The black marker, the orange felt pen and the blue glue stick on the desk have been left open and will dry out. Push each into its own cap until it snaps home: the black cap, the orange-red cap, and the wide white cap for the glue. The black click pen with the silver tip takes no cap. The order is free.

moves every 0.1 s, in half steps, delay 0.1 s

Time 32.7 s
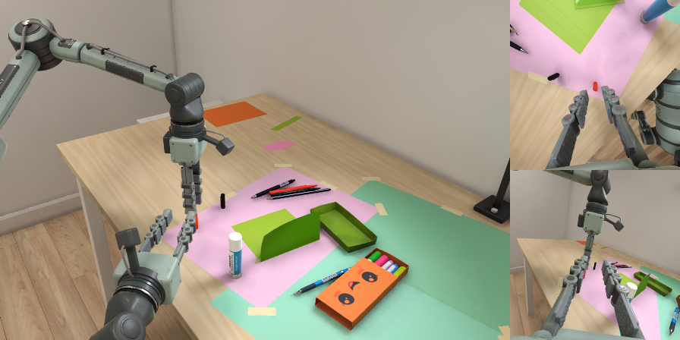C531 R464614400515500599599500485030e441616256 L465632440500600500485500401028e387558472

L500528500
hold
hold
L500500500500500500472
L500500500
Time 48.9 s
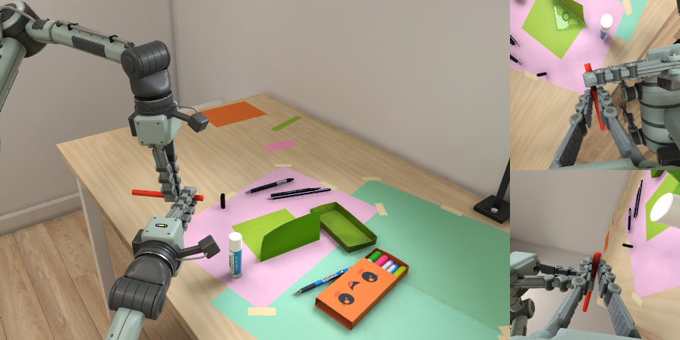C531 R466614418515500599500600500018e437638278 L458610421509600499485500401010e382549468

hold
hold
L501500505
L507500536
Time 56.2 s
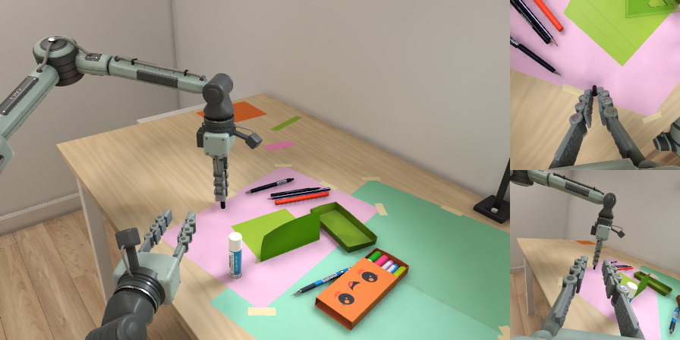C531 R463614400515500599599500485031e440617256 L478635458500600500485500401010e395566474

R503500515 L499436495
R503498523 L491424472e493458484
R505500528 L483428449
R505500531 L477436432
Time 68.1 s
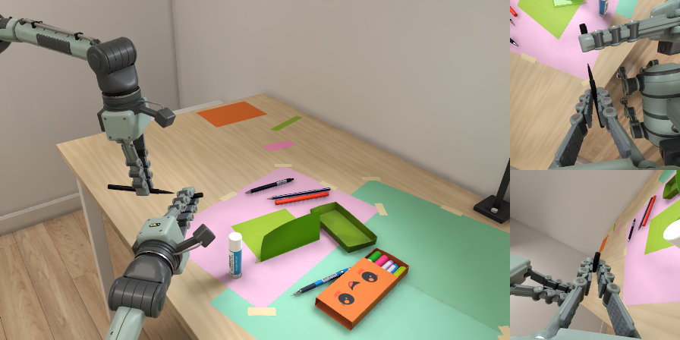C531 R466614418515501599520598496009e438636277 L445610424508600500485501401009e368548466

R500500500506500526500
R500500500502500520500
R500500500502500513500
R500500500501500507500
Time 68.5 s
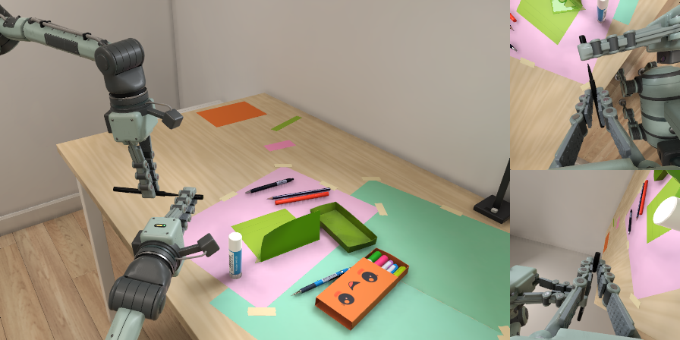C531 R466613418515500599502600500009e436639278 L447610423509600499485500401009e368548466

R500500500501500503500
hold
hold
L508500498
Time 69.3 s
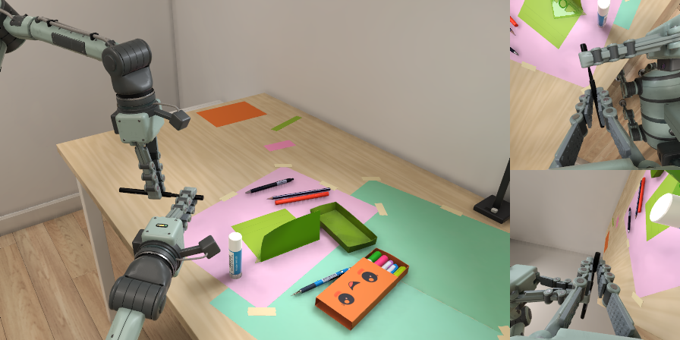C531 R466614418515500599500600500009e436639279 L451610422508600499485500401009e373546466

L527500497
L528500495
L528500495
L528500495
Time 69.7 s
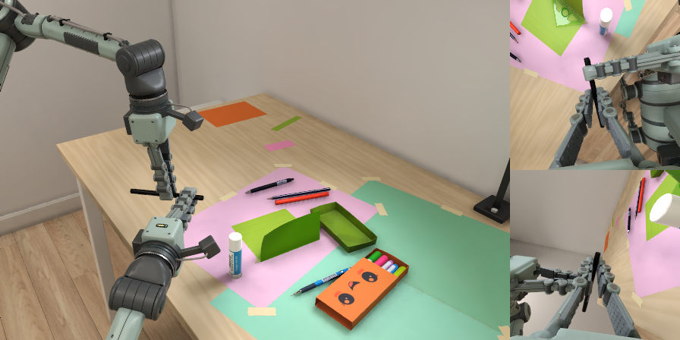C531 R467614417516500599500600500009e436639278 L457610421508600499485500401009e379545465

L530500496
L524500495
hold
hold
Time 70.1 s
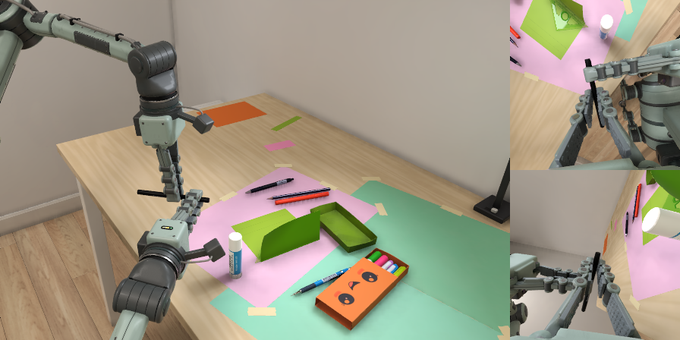C531 R469614416517500598500600500009e436639278 L459610420506600499485500401009e383544464

hold
L502498501
L492498502
L485498503
L482500503
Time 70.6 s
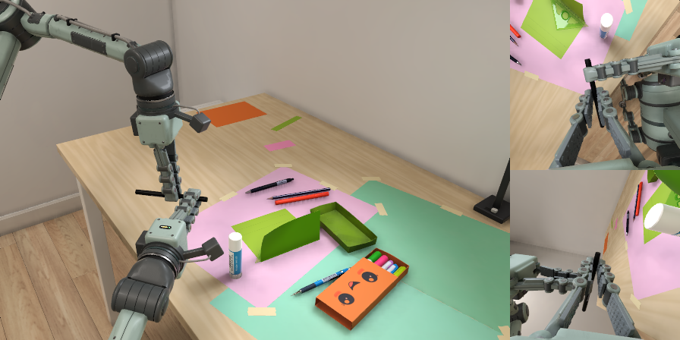C531 R467614417516500599500600500009e436639278 L458610421508600499485500401009e379546466

L487500502
hold
hold
L501500498
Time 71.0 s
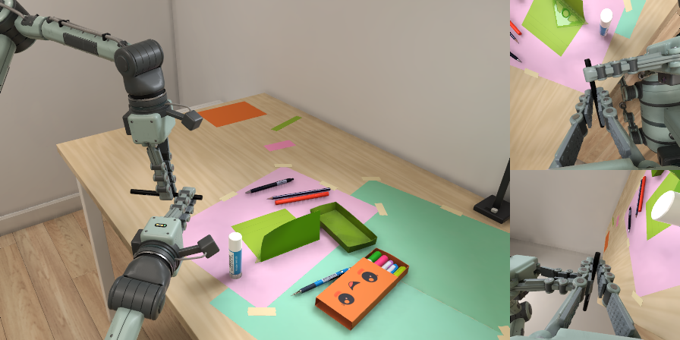C531 R466614417514500599500600500009e436639278 L456610421509600499485500401009e377546466

R504500500500500500521 L503500499
L503500499
hold
hold
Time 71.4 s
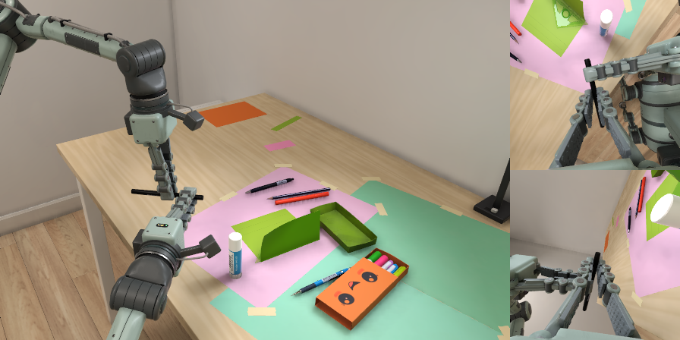C531 R466614417514500599500600500009e436638278 L456610421509600499485500401009e378546466

hold
hold
L501500505
L506500533
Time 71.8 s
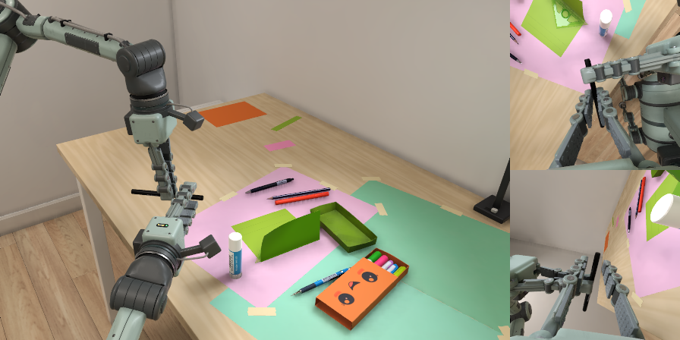C531 R466614418514500599500600500030e436638278 L456610421509600498485500401009e378547466

R498498496 L514502563
R495492476 L533508576500496500500e502514508
R494484450 L552512574502490501500
R491478431 L568518566503486499500
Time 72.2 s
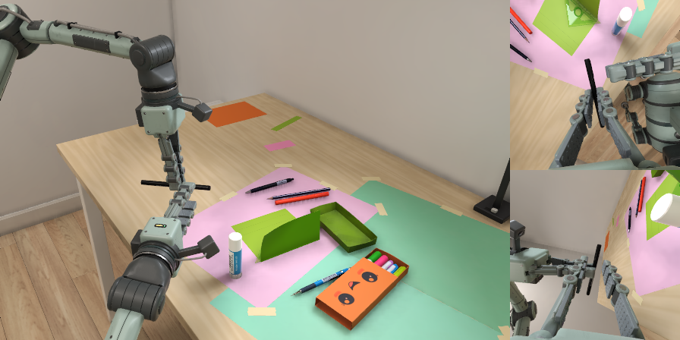C531 R466612414515500599500600500030e436639273 L462611435509600498487499401009e379550468

R488474424 L575522561503484499500
R487472421 L580522557503482499500
R488470420 L581522556501482498500
R488476433 L581524556501482498500e563500487
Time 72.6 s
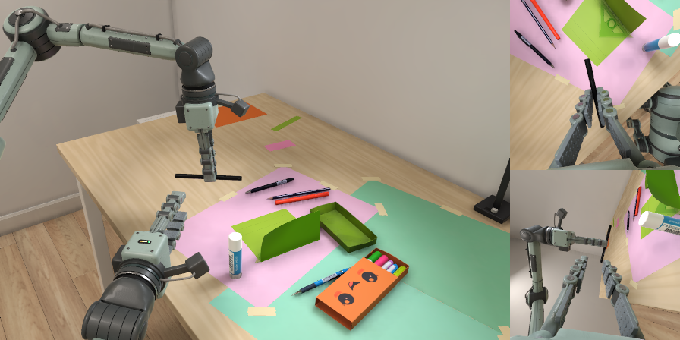C531 R463607397515500599500600500030e433636257 L478615448507600500500500400009e392551468

R491482451 L580524557502484497500e565496482
R496490475e490500481 L583522557502484497500e567498479
R498496492e495506497 L581522556501482498500e572504474
Re500504500 L581522556501482498500e577508470
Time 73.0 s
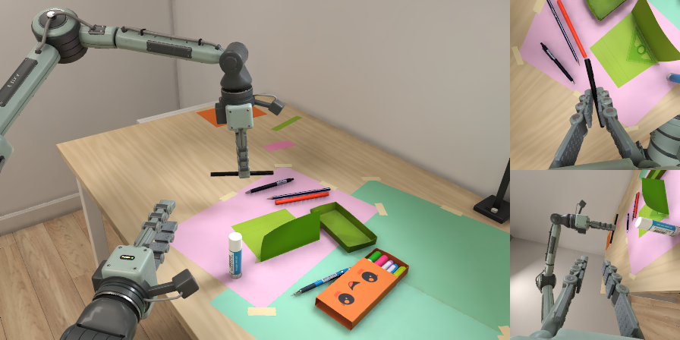C531 R462604388515500599500600500030e430635252 L495620461507600501512500401009e408551463

L581522556502484497500e579514467
L581524556502484497500e585524463
L580532553499484497500e589538461
L571550541499488497500e581550463
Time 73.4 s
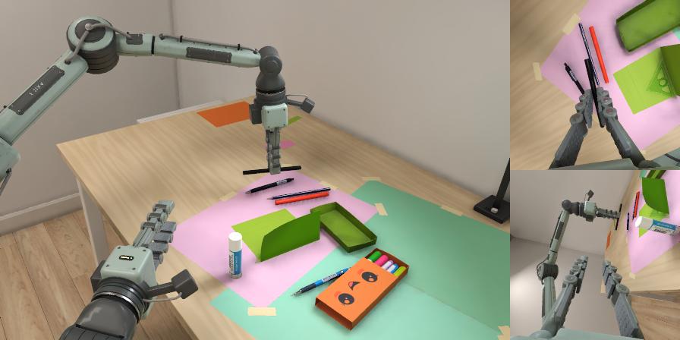C531 R461604388515500599500600500030e430635252 L512626473507600502525500403009e427557455

L558566528502492497500
L539562516
L524546507
L511532501
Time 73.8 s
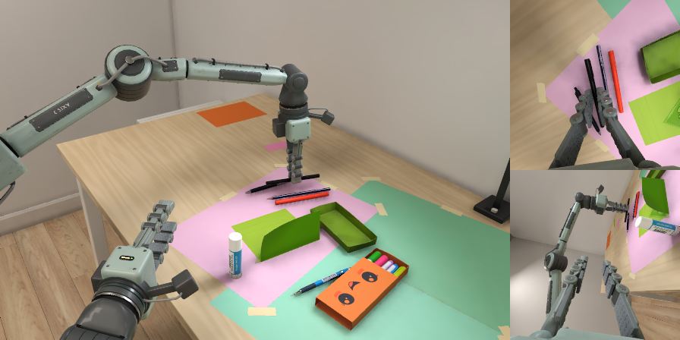C531 R462604388515500599500600500030e430635252 L523638479508600503529500404009e438567450

L504524500500500500510
L501514498500500500505
hold
hold
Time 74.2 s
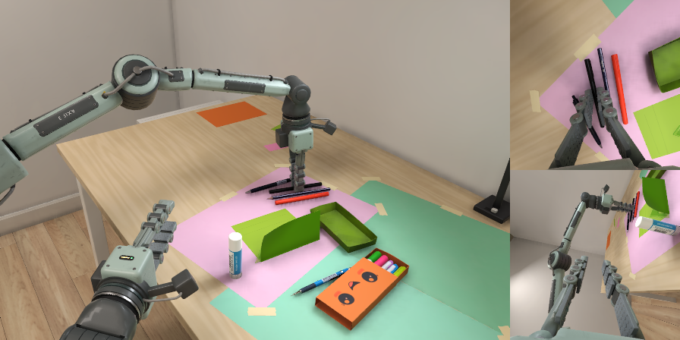C531 R462604388515500599500600500030e430635252 L524642479508600503529500404009e439569450

hold
hold
L500500500
hold
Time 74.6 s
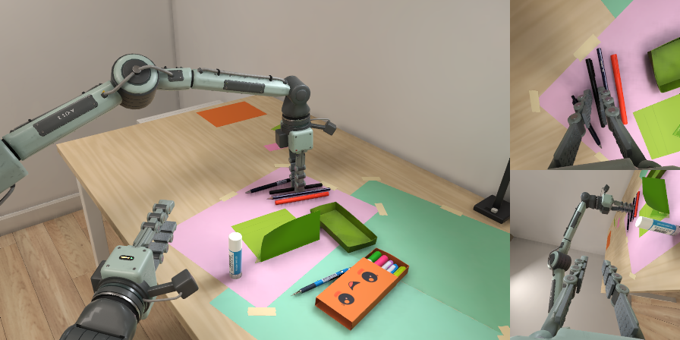C531 R461604388514500599500600500030e430635252 L524642479508600503529500404014e439569450

hold
L498468499
L492438498500500500536
L474424490
L452430484
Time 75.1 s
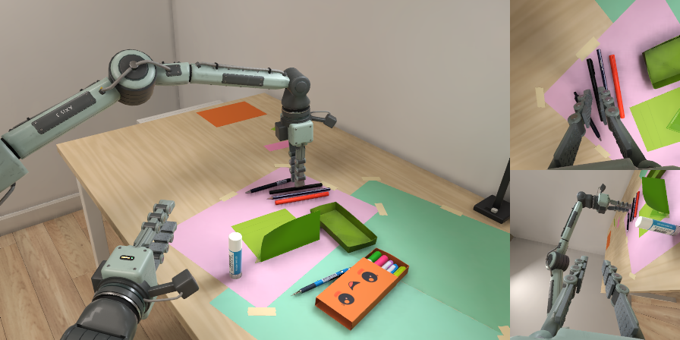C531 R461604388514500599500600500030e430635252 L522633478509600503529500404014e435563451

L437436480e425442531
L431440479
L430442478
L431446479
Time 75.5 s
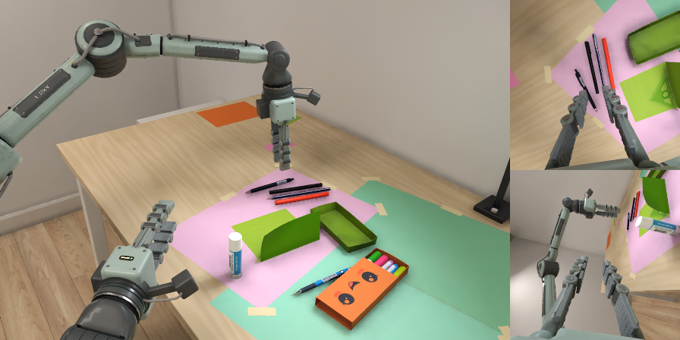C531 R461604388514500599500600500030e431635252 L509619474509600503529500404044e417552458

L442454481
L455464486
L474480492
hold
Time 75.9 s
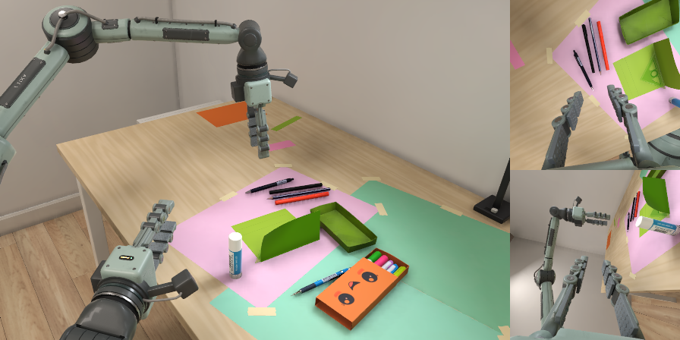C531 R461604388514500599500600500030e431635252 L498610470509600503529500404050e407549462

hold
hold
hold
hold
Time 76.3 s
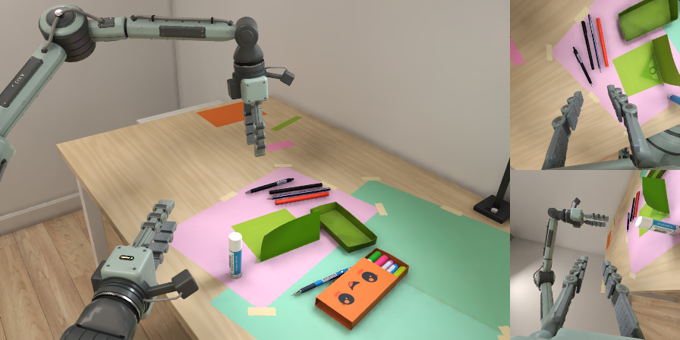C531 R461604388514500599500600500030e431635252 L497610470509600503529500404050e407549462

hold
hold
hold
hold
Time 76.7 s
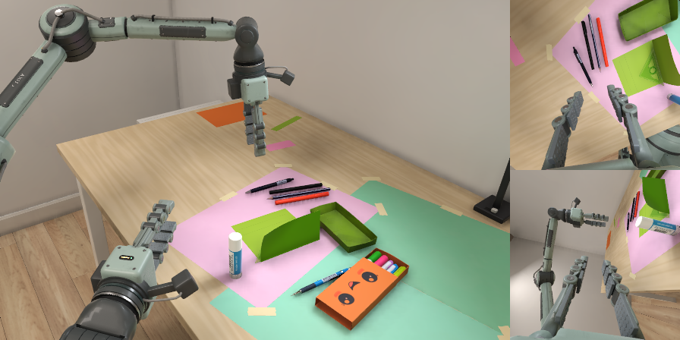C531 R461604388514500599500600500030e431635252 L497610470508600503529500404050e407549462

hold
hold
hold
hold
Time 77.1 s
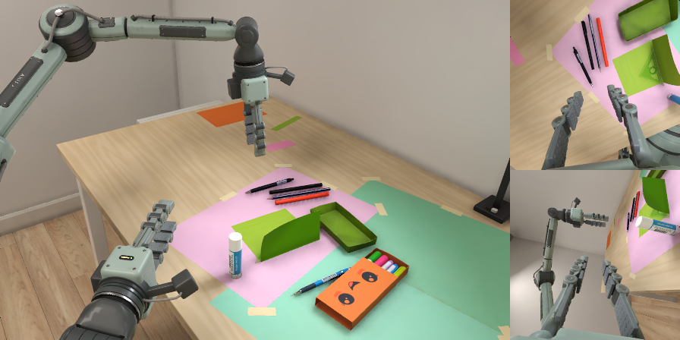C531 R461604388514500599500600500030e431635252 L497610470508600503529500404050e407549462

done
